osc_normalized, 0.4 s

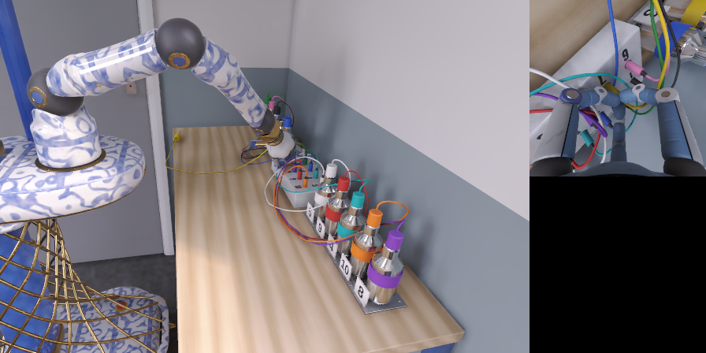R 692 106 81, 55 46 -70, 64 30 70, 2, tips 0 -5 129, 10 6 133, -8 7 131. Base. Camera 319 -874 559, 25 85 -47, 97 -25 6

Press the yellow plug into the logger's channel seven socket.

[-0.001, -0.002, 0.089, 0.000, 0.000, 0.000, 1.00, 0.000, 0.000, 0.000, 0.000, 0.000, 0.000, -0.007, 0.002, 0.009, 0.000, 0.000, 0.000]
